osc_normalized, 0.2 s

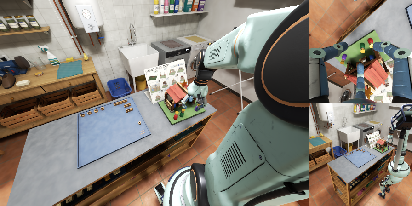R 278 -195 261, 0 0 -100, 94 35 0, 60, tips 0 -38 146, 32 19 146, -33 19 147. Base. Camera 41 171 684, 60 -33 -73, -48 -87 0

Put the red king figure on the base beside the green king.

done
